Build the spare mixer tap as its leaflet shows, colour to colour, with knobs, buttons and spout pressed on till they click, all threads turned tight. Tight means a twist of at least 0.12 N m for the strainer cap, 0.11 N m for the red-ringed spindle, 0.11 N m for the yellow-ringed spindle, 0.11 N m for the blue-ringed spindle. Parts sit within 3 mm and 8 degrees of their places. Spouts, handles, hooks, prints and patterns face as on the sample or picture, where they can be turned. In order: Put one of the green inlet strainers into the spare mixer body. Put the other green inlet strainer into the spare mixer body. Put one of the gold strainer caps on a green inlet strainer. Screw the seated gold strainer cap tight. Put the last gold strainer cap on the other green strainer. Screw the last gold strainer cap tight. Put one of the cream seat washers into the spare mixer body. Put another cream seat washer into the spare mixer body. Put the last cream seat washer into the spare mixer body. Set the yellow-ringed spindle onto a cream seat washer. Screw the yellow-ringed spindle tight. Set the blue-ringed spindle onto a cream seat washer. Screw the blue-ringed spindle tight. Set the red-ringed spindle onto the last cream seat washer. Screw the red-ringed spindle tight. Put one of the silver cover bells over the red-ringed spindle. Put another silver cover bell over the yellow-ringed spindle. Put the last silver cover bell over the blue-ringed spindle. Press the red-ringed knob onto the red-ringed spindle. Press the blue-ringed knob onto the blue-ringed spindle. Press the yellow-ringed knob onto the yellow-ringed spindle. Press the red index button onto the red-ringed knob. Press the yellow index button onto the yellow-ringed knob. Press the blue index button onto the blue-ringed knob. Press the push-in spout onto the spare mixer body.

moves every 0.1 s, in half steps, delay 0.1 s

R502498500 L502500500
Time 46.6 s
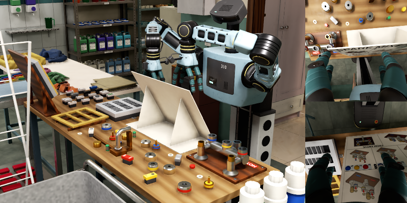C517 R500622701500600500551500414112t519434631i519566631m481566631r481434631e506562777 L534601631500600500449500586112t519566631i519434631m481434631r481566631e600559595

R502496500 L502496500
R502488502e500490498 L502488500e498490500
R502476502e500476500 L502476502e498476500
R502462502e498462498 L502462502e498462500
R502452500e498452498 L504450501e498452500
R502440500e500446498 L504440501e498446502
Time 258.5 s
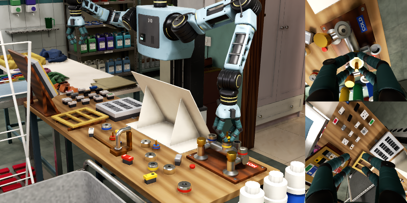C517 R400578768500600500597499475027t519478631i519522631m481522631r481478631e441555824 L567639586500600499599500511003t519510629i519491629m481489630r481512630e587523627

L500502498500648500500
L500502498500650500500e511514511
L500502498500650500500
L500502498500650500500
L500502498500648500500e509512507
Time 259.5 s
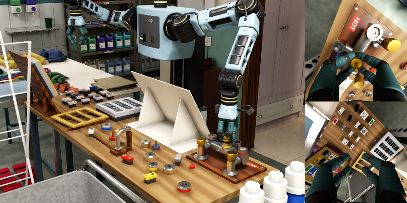C517 R400578768500600500597500475027t519478631i519522631m481522631r481478631e441555824 L568639586500600500450500413003t519510629i519491630m481489630r481512630e591528631

L496502499498648500500
L496502501500648500500e507510507
L496502501500650500500
L496502501500650500500
L498500500500650500500e504510503
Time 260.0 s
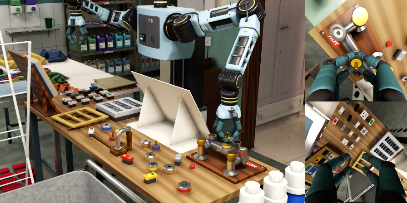C517 R400578768500600500597500475027t519478631i519522631m481522631r481478631e441555824 L568640586500600500400500505003t519509629i519491630m481489630r481511629e593529632

L498500500500648500500
L498502500500648500500
L498502500500648502500e504506503
L498502500500648502500
L498502500500648500500e505508505
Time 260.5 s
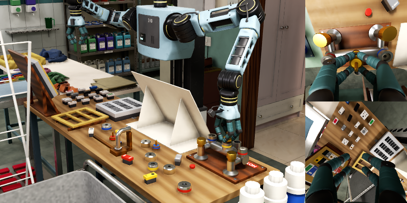C517 R400578768500600500597500475027t519478631i519522631m481522631r481478631e441555824 L568640586500600500450500586002t519509629i519491630m481489630r481511629e593530633

L498502500500640500500i500513494r500487494
L498502500500600500500t500499499i500506497m500507497r500493497
Lt500508501i500494500m500495500r500504500
Lt499515502i500485502m500487502r500512502
Lt499515502i500484502m500486502r500513502
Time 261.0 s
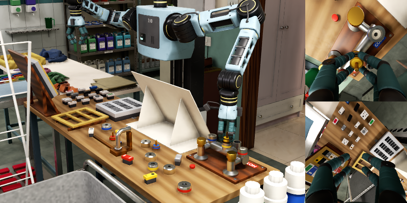C517 R400578768500600500597500475027t519478631i519522631m481522631r481478631e441555824 L567640586500600500534500594007t519513629i519489629m481487629r481514630e594531633

Lt499512501i500486501m500487501r500513501
Lt500504500i500494500m500494500r500506500
Lm500498500r500502500
Lt500499500
Lr500499500
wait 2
L500498502500452500500e502502504
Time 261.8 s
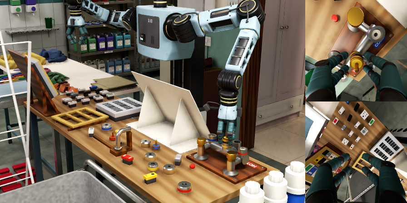C517 R400578768500600500597500475027t519478631i519522631m481522631r481478631e441555824 L567640586500600500534500594035t518525631i519475631m481474631r481526631e594531633

L500498502500402500500
L500498502500362500500
L502500500500352500500e498496496
L500500500500352500500
L500500500500352500500e500498500
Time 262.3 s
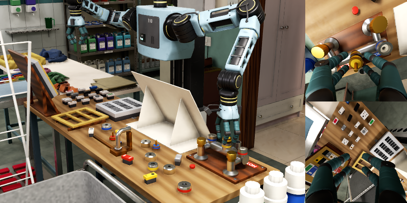C517 R400578768500600500597500475027t519478631i519522631m481522631r481478631e441555824 L567640586500600500468500595035t518525631i519475631m481474631r481525631e593530633

L500498502500352500500
L500498502500350500500e498496498
L500498502500350500500
L500500500498350500500e498496498
L502500500500352500500
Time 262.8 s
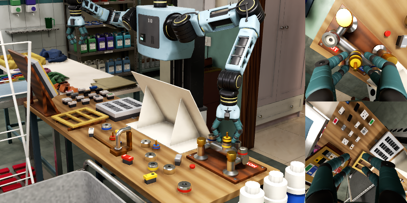C517 R400578768500600500597500475027t519478631i519522631m481522631r481478631e441555824 L567640586500600500401500513035t518525631i519475631m481474631r481525631e593529632

L502500500500352500500e498494498
L500498500500352500500
L500498500500350500500e495492495
L500498500500350500500
L500500502500350500500e495494495
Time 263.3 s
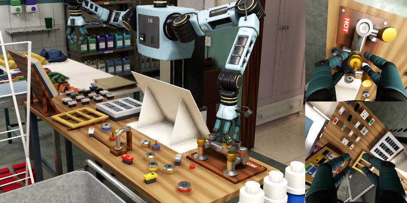C517 R400578768500600500597500475027t519478631i519522631m481522631r481478631e441555824 L567639586500600500444500417035t518525631i519475631m481474631r481525631e592528631

L500500502500352500500
L500500502500352500500
L500498500500350500500e491492491
L500498500500350500500
L500498500500350500500
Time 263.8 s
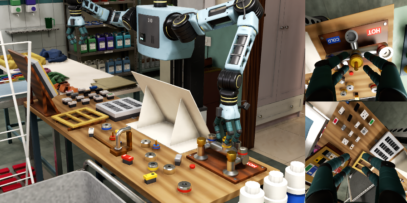C517 R400578768500600500597500475027t519478631i519522631m481522631r481478631e441555824 L567639586500600500550500413035t518525631i519475631m481474631r481525631e590526629

L500500502500352502500t500496500i500504500m500504500r500496500e491490491
L500500502500352502500t500497499i500505499m500506499r500495499
L500500500500352502500t500496500i500504500m500504500r500496500e491492491
L502498500500350500500t500496500i500506499m500506499r500494499
L502498500500358500500i500503500m500504500r500496500e489490491
